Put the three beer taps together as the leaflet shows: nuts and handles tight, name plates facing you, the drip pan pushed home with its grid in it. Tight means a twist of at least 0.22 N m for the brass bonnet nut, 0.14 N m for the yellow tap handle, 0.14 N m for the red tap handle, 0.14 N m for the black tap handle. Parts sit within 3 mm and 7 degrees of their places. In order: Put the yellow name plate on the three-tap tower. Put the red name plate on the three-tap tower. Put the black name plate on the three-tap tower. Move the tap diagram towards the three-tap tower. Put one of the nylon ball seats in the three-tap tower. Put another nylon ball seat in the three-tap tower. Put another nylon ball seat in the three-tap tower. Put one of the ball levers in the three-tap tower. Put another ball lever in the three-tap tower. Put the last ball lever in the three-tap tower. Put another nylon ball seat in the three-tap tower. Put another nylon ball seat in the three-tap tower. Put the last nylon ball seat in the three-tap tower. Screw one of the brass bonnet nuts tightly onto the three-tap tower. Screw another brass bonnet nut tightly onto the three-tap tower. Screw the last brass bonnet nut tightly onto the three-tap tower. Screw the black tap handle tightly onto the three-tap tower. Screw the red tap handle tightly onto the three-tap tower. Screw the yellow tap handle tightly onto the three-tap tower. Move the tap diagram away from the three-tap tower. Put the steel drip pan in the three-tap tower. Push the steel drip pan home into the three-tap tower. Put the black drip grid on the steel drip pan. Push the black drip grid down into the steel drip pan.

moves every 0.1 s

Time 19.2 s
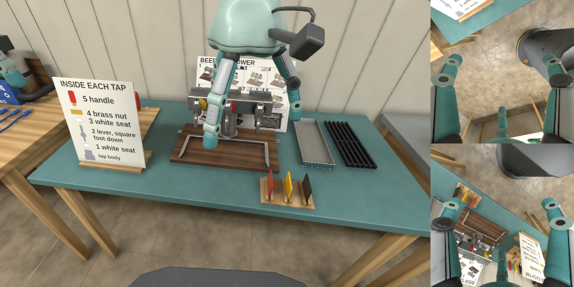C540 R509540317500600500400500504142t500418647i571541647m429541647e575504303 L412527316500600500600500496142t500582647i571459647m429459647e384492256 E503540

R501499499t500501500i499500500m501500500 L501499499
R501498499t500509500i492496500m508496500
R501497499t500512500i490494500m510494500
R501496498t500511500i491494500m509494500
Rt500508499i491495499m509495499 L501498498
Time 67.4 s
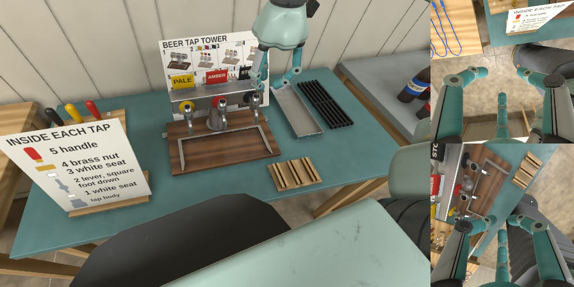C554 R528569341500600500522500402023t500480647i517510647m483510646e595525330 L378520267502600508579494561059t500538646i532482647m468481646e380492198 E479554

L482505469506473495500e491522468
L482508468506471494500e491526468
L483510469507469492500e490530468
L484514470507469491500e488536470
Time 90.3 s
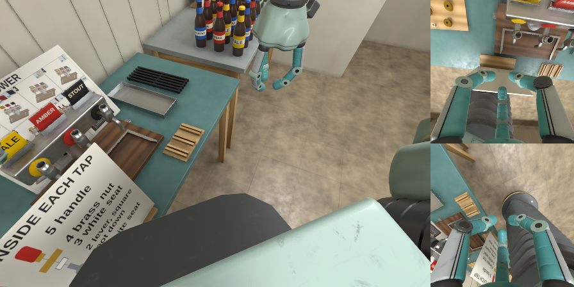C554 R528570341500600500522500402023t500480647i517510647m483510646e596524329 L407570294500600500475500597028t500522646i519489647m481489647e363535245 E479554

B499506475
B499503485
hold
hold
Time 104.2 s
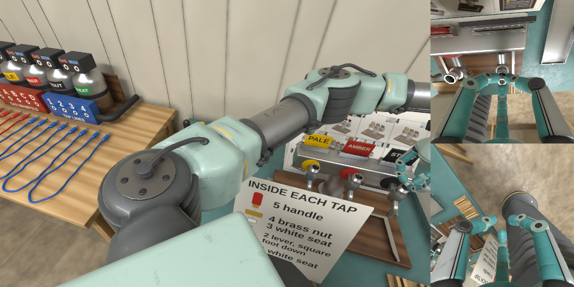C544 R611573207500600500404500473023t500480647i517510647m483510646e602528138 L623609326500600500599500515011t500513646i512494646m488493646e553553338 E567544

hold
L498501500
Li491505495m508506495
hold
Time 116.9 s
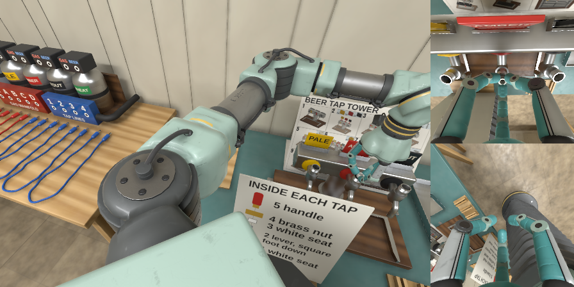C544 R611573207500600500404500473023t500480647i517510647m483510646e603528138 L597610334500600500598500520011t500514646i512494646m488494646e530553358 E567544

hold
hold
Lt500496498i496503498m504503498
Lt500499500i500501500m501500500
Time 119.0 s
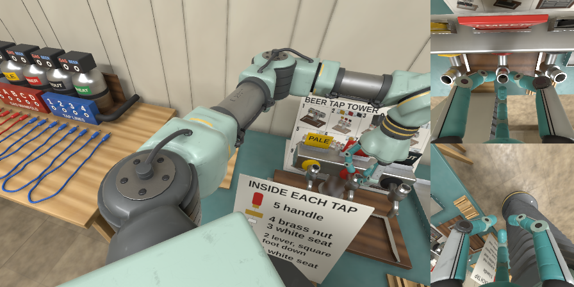C544 R611573207500600500404500473023t500480647i517510647m483510646e603528138 L596610334500600500598500520027t500521647i519489646m481490647e529553358 E567544

L476477509500499500500
L460480514500498500500
L445487520500497500500
L437493523500497500500
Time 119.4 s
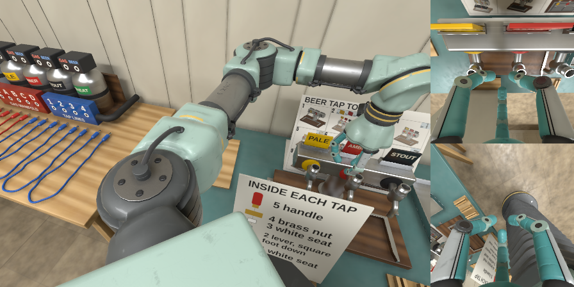C544 R611573207500600500404500473023t500480647i517510647m483510646e602528138 L584604339500600500598500522028t500522647i519489646m481489647e520549363 E567544

L433498524500497500500
L432502524499497500500
L432505524499496501500
L432507524499496501500
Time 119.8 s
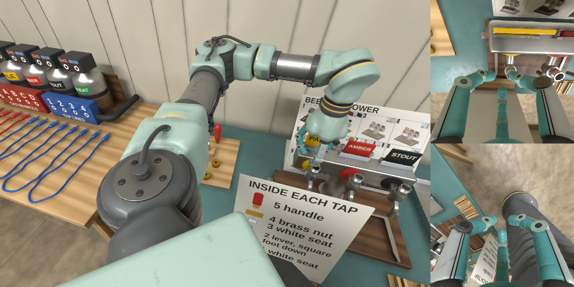C544 R611573207500600500404500473023t500480647i517510647m483510646e603528138 L563605346501600500597499525028t500522647i519489646m481489647e499550369 E567544

L432507524500496501500
L432508524500497500500
L432510524500497500500
L433511523500497500500
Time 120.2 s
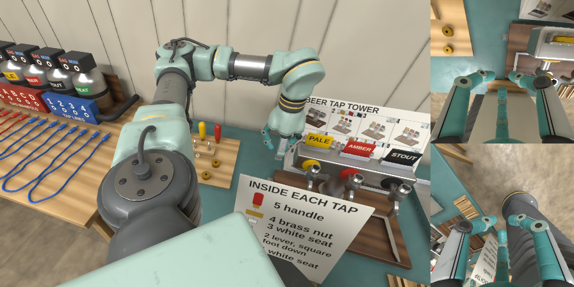C544 R611573207500600500404500473023t500480647i517510647m483510646e603528138 L542608354501600500596499529028t500522647i519489646m481489647e476552371 E567544

L433512523500496501500
L434512523500496501500
L433513523500496501500
L433515523500497500500
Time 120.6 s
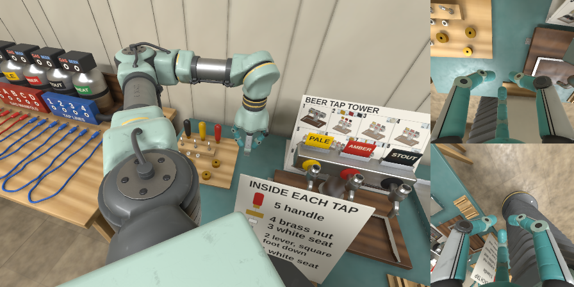C544 R612573207500600500404500473023t500480647i517510647m483510646e603528138 L522612362500600500594500533028t500522647i519489646m481489647e454553367 E567544

L434515523501497500500
L434516523501497500500
L435517523501496500500e446499470
L434519523500496500500e451499468
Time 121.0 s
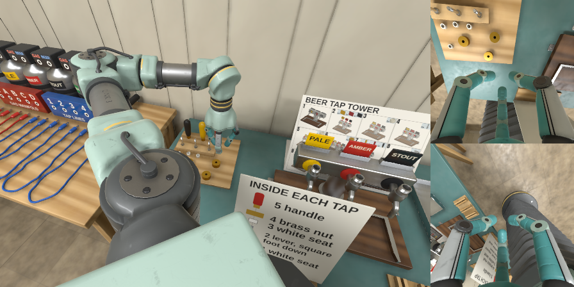C544 R612573207500600500404500473023t500480647i517510647m483510646e603528138 L501618369500600500593500536028t500522647i519489646m481489647e434553357 E567544

L435520523500496500500e456500468
L435522522500496500500e461500469
L436524522
L437526522500497501500
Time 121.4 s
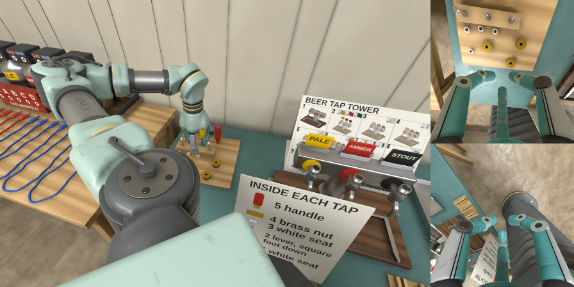C544 R612573207500600500404500473023t500480647i517510647m483510646e604528138 L481626377501600500592500540028t500522647i519489646m481489647e420553347 E567544

L439529521500497501500
L441533520500496501500e481505481
Re500500501 L449537517501497500500e486511485
L458541514e492516490
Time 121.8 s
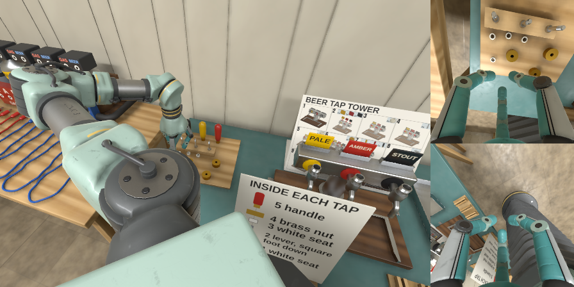C544 R612573207500600500404500473023t500480647i517510647m483510646e604528139 L463636383500600499590500543028t500522647i519489646m481489647e414553340 E567544

L473539509501499500500
L485534504
L494523501
hold
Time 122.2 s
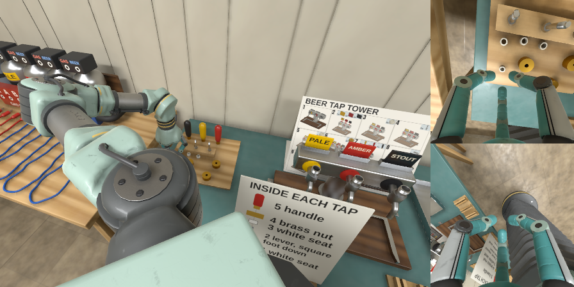C544 R612574207500600500404500473023t500480647i517510647m483510646e604528138 L458648385500600499590500544028t500522647i519489646m481489647e414559339 E567544

hold
hold
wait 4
L500498498
hold
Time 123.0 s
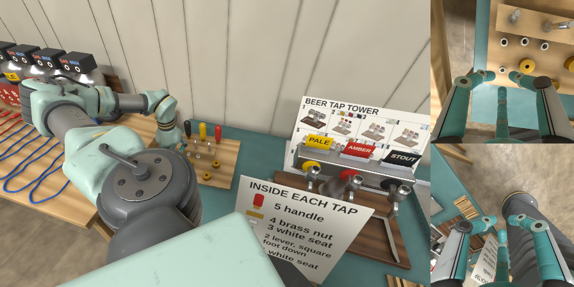C544 R612574207500600500404500473023t500480647i517510647m483510646e604528138 L458649385500600500590500544028t500522647i519489646m481489647e414559339 E567544

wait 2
L500499499
hold
L500504499
L500512499
L499520499
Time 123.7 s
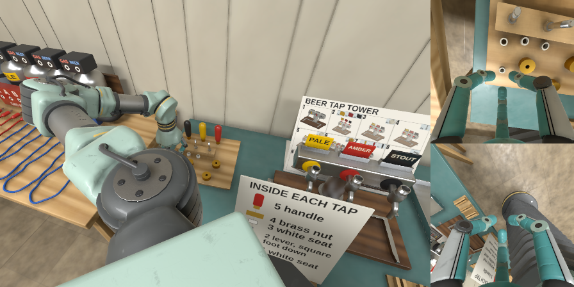C544 R612574207500600500404500473023t500480647i517510647m483510646e604528138 L458650385500600500590500544028t500522647i519489646m481489647e414560340 E567544

L499524499
L499524499t500495500i496502500m505503500
L500522499e506511505
L500517499t500495500e505509504
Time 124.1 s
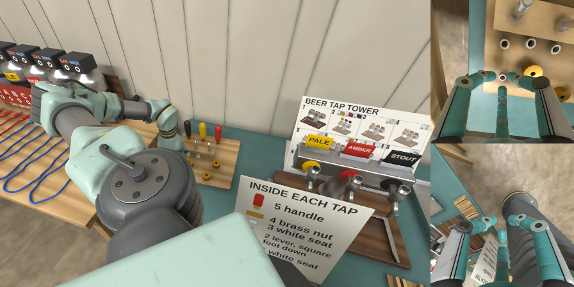C544 R612574207500600500404500473023t500480647i517510647m483510646e604528138 L458657385500600500590500544024t500520647i518489646m483490647e416562342 E567544

Lt500495500i496502500m505503500e503507502
Lt500495500i496502500m505503500
Lt500495500i496502500m505503500
Lt500495500i496502500m505503499
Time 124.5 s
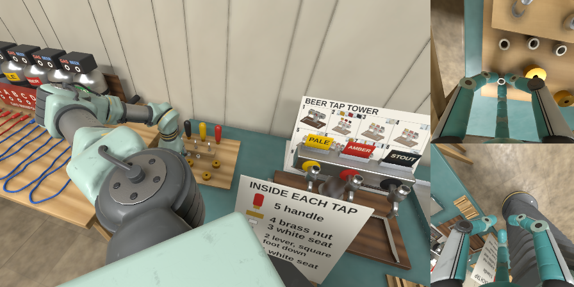C544 R612574207500600500404500473023t500480647i517510647m483510646e604528139 L458660385500600500590500544013t500513647i514492647m487492647e417564342 E567544

Lt500498499i497502499m504503498
Lt500495497i493504496m508505495
Lt500493495i490506494m511507493
Li491506495
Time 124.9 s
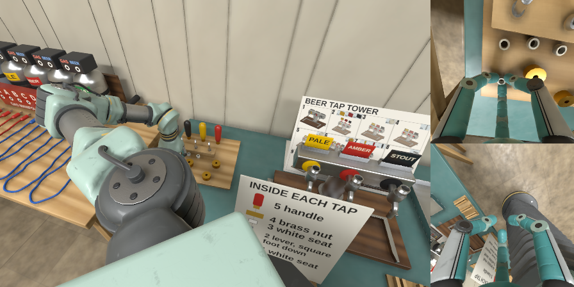C544 R612574207500600500404500473023t500480647i517510647m483510646e604528139 L458661385500600500590500544011t500512646i513492646m488493647e417564342 E567544

hold
L499497499t500493497m510505495
L501487499
L505474497
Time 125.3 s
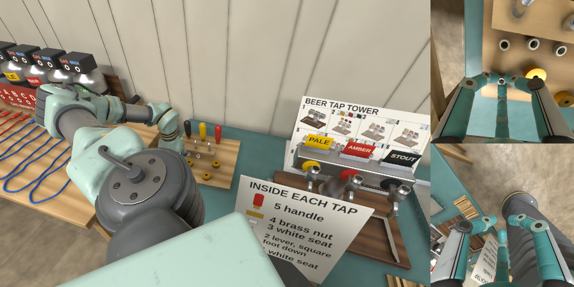C544 R612574207500600500404500473023t500480647i517510647m483510646e604528139 L458661385500600500590500544011t500512646i513493646m489493646e416564342 E567544

L518462492
L531456486e500485502
L544456482e507490508
L552457479
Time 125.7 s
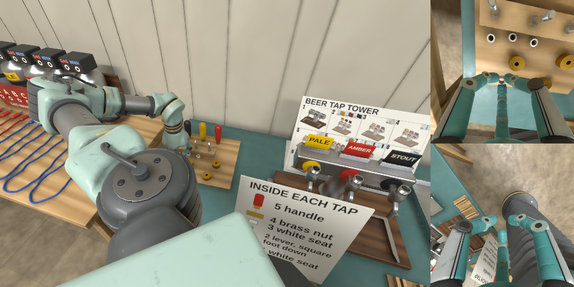C544 R612574207500600500404500473023t500480647i517510647m483510646e604528138 L466648382500600500590500544011t500512646i513493646m489493646e416559342 E567544

L556460478
L558462477
L559464476
L559465476e532498527
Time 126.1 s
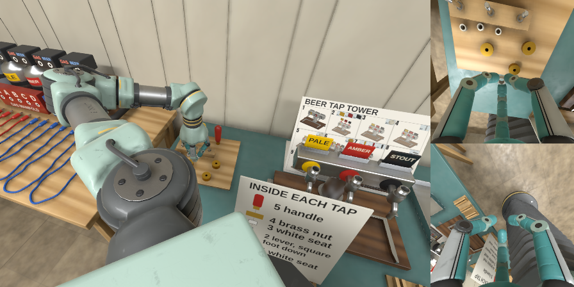C544 R612575207500600500404500473023t500480647i517510647m483510646e604528138 L484637375500600500590500544011t500512646i513493646m489493646e422557348 E567544

L560466475
L560467475
L561467475i491505495m509506496
L561468475
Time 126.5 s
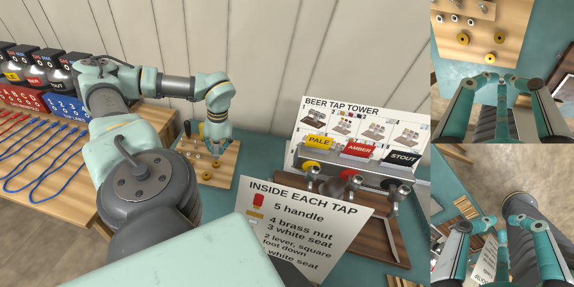C544 R612574207500600500404500473023t500480647i517510647m483510646e604528138 L501627369500600500590500544011t500512646i513493646m489493646e434556358 E567544

L562469475
L562470475
L562470474
L562471474
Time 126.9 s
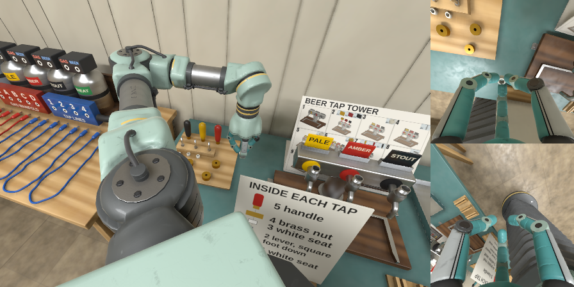C544 R612574207500600500404500473023t500480647i517510647m483510646e603528138 L523617361500600500590500544011t500512646i512493646m488494647e453554366 E567544

L562472474e570485515
L563472475
L563473475
L563473474
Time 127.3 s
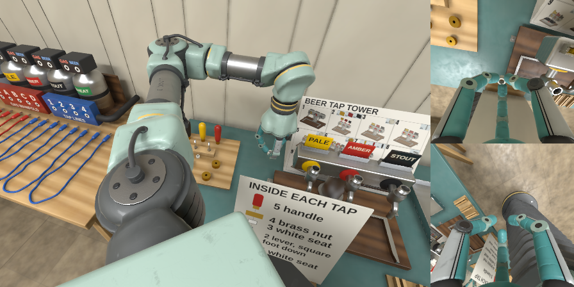C544 R612574207500600500404500473023t500480647i517510647m483510646e603528138 L543608353500600500590500544011t500512646i512493646m488494647e475549371 E567544

L563475474
L563477474
L557483477
L548490480
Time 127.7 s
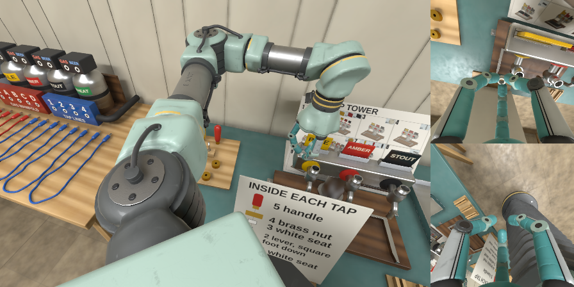C544 R611574207500600500404500473023t500480647i517510647m483510646e603528138 L563602346500600500590500544011t500512646i512493646m488494647e496545370 E567544

L531502486
L516512492
L505513497
L501508499
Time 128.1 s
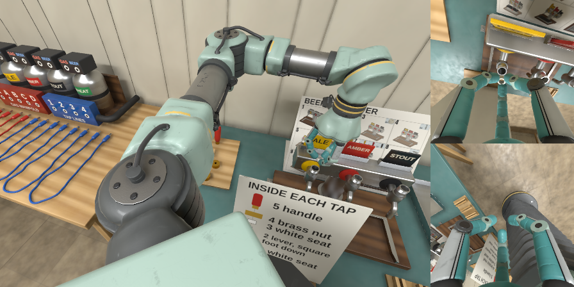C544 R611574207500600500404500473023t500480647i517510647m483510646e603528138 L571604343499600500590501544011t500512646i512493646m488494647e505545368 E567544

hold
hold
hold
L499507498
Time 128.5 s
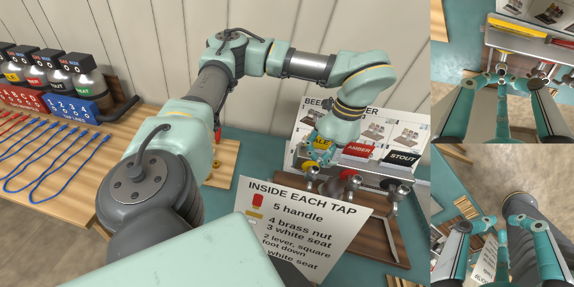C544 R611574207500600500404500473023t500480647i517510647m483510646e603528138 L571605343500600500590500544011t500512646i512493646m488494647e505546368 E567544

L498515498
L498520498
L498518499m510505494
L499512499
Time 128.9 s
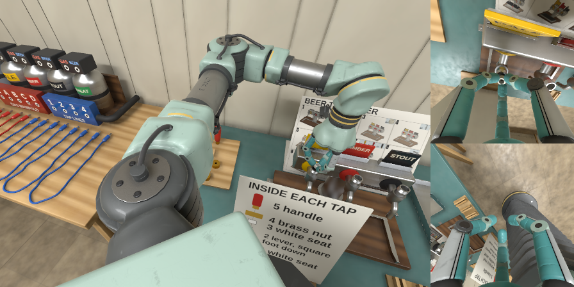C544 R611574207500600500404500473023t500480647i517510647m483510646e603528138 L571610342500600500590500544011t500512646i512493646m489494647e505549368 E567544

hold
hold
hold
Lt500495498i493504497m507504497
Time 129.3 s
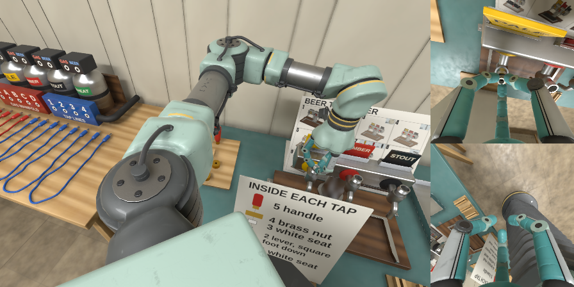C544 R611574207500600500404500473023t500480647i517510647m483510646e603528138 L571611342500600500590500544011t500512646i513493646m489493646e505549368 E567544

Lt500498499i498501499m502501499
Lt500501500i501500500m499500500
L499499499t500502500i502499500m498499500
Lt500503500i503498500m497499500
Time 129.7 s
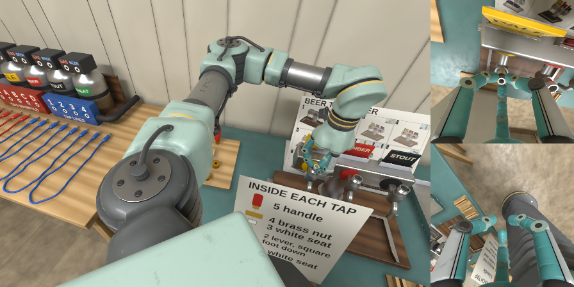C544 R611574207500600500404500473023t500480647i517510647m483510646e603528138 L571612342500600500590500544014t500514647i514492646m487493647e505549368 E567544

Lt500504500i504498500m496498500
Lt500506500i504497500m495497500
Li502499500
Li501499500
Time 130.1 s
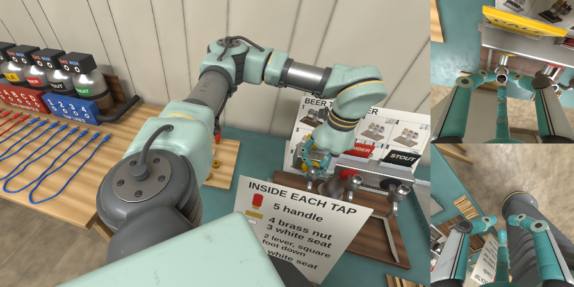C544 R611574207500600500404500473023t500480647i517510647m483510646e603528138 L571612342500600500590500544025t500520647i518490646m482490647e505550368 E567544

hold
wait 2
L496489501t500501500i501499500m499499500
L492480505
L479476515t500501500
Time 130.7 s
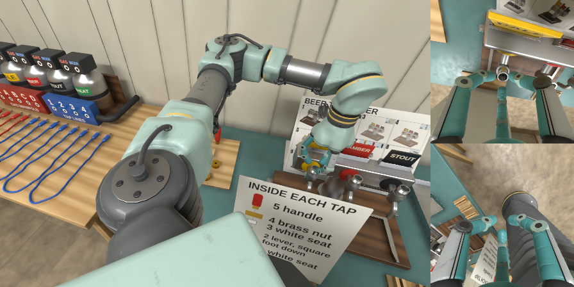C544 R611574207500600500404500473023t500480647i517510647m483510646e603528138 L570608343500600500590500543027t500521647i519489646m481489647e504548368 E567544

L466480526500499500500
L452489536
L445498541
L441505544500499500500
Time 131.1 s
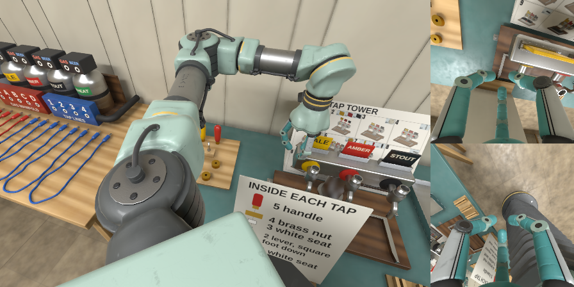C544 R611574207500600500404500473023t500480647i517510647m483510646e603528138 L556605354500600500590500544028t500522647i519489646m481489647e490547371 E567544

L441509544
L441512544500499500500
L441514544
L441516544
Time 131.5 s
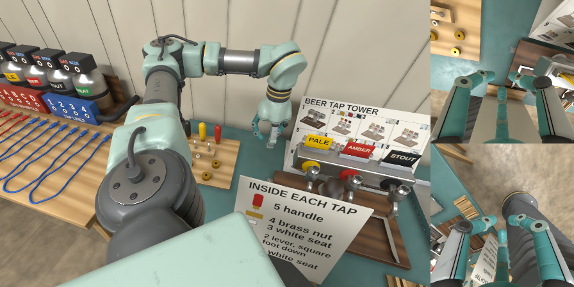C544 R611574207500600500404500473023t500480647i517510647m483510646e603528138 L538609368500600499589500545028t500522647i519489646m481489647e469550370 E567544

L441518543501499500500
L442519543
L442520543501499500500
L443522542500499501500
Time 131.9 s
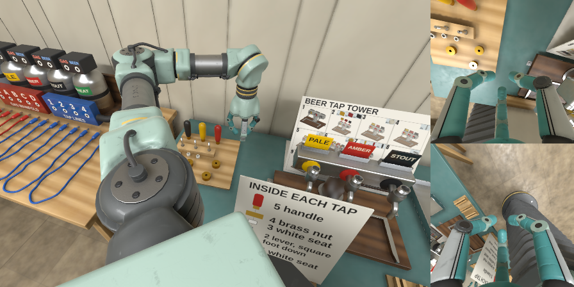C544 R612574207500600500404500473023t500480647i517510647m483510646e603528138 L519616382501600500589500546028t500522647i519489646m481489647e452554366 E567544

L443524542
L444527541500499500500e472507487
L446530540501499500500e476508488
L450535536
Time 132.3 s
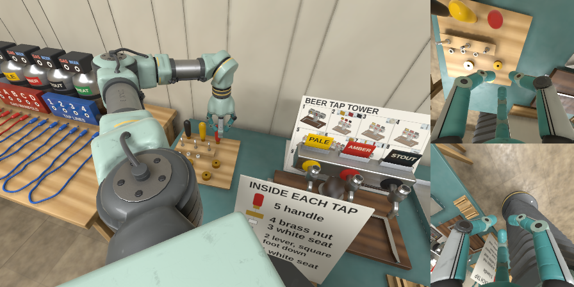C544 R612574207500600500404500473023t500480647i517510647m483510646e603528138 L502624395500600499588500547028t500522647i519489646m481489647e442555362 E567544

L457538531501499500500
L470538521
L483534511
L493522504
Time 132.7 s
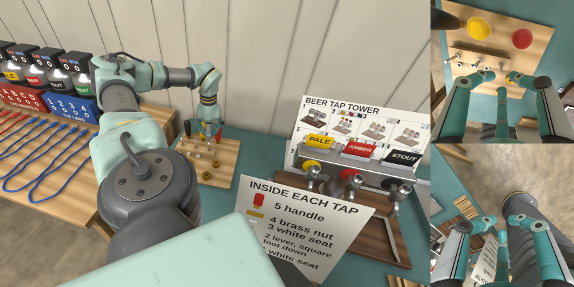C544 R612573207500600500404500473023t500480647i517510647m483510646e604528138 L493636402500600499588500547028t500522647i519489646m481489647e440556360 E567544

hold
hold
hold
hold
L499508498
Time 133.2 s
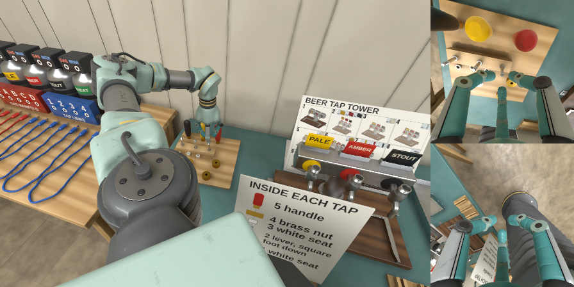C544 R612573207500600500404500473023t500480647i517510647m483510646e603528138 L493638402500600500588500547028t500522647i519489646m481489647e440556361 E567544

L499518498t500496500i497502500m504503500
L499525498t500495500i496503500m505503500
L500525498t500495500
L500517499t500495500i496503500m505503500
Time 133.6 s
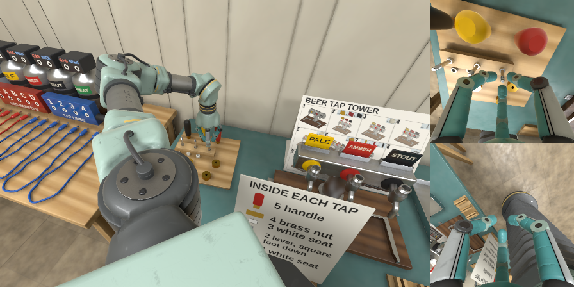C544 R612573207500600500404500473023t500480647i517510647m483510646e603528138 L492645402500600500588500547020t500517647i516491647m485491647e442556362 E567544

Lt500495500i496502500m505503500
Lt500495500i496502500m505503500
Lt500495500i495502500m505503500
Lt500495500i496502500m505503500
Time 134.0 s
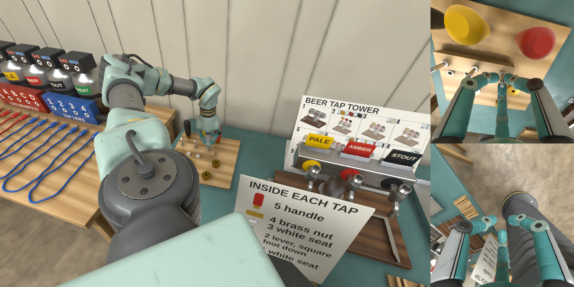C544 R612573207500600500404500473023t500480647i517510647m483510646e603528138 L493648402500600500588500547009t500511647i512493647m490494647e443557362 E567544

Lt500495500i496503500m505503499
Lt500500499i495503500m501501499
Lt500497498i496502498m505503497
Lt500493496i492504495m509506494
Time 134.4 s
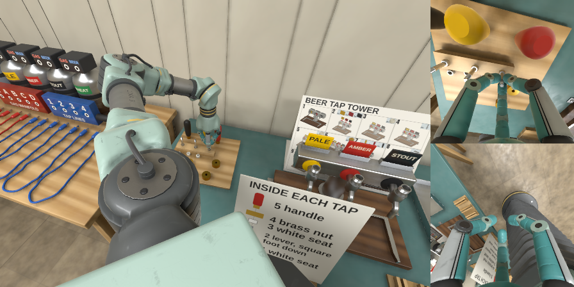C544 R612573207500600500404500473023t500480647i517510647m483510646e603528138 L493647402500600500588500547005t500511647i509495648m491495648e443557362 E567544

Li493504495
L499492498m509505495
L499480498t500494497
L502469493
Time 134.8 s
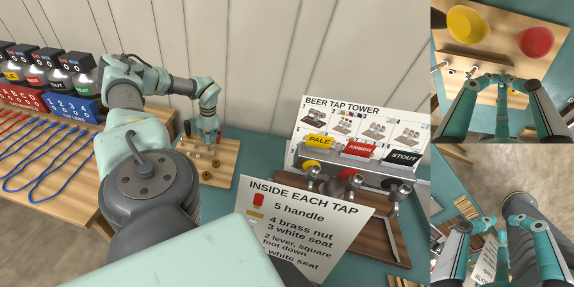C544 R612573207500600500404500473023t500480647i517510647m483510646e603528138 L492646402500600500588500548003t500509646i509495647m492495647e442556362 E567544

L505461483e486500492
L514458472e487500493
L524455464e494500497
L534455461500501500500t500493497i492505495m510506495e504498502
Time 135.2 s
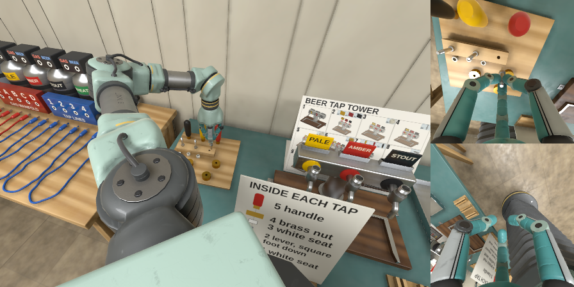C544 R612574207500600500404500473023t500480647i517510647m483510646e604528138 L496634395500600500588500547003t500509646i509495647m492495647e438557359 E567544

L541456460t500492496i491505494m511506494e514496508
L546458460i490506494m511507493e524495512
L550460461500501500500
L551462461t500493496i492505495m510506494
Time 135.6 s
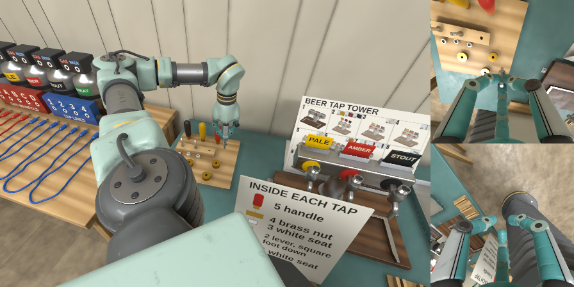C544 R612574207500600500404500473023t500480647i517510647m483510646e603528138 L510621383500600500588500547003t500509647i509495646m492496647e443556362 E567544

L553463462500501500500t500494497i493504496m508504496
L554465463499501500500
L555466463
L556467464499502500500m508505495
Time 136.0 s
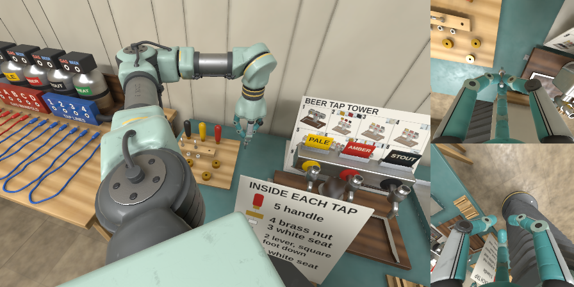C544 R612574207500600500404500473023t500480647i517510647m483510646e603528138 L527611372500600500589500546003t500509646i509495646m492495647e457552367 E567544

L557468464e562481511
L558469464
L558470465500501500500
L559471465
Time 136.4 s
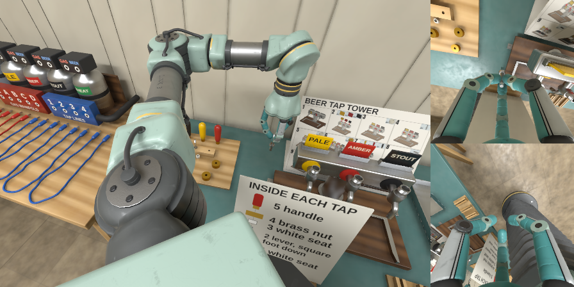C544 R611574207500600500404500473023t500480647i517510647m483510646e603528138 L545601361500600500590500544003t500509646i509495646m492495647e475547371 E567544

L560472466
L561474466500501500500
L561476466
L562478466
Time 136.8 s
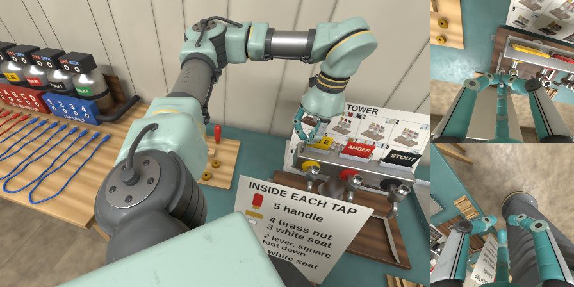C544 R611574207500600500404500473023t500480647i517510647m483510646e603528138 L565593351500600500590500544003t500509646i509495646m492495647e497541369 E567544

L562479466500501499500
L563482467500501499500
L564484468500502499500
L565486468
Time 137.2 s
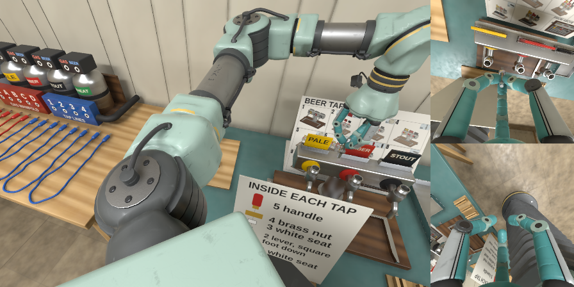C544 R611574207500600500404500473023t500480647i517510647m483510646e603528138 L585588341500600500590500543003t500509646i509495646m492495647e518536362 E567544

L565489469
L566493470t500493497i492505495m509506495
L566497471500501499500i491505494m510506494
L563502473t500492496i490506494m511507494
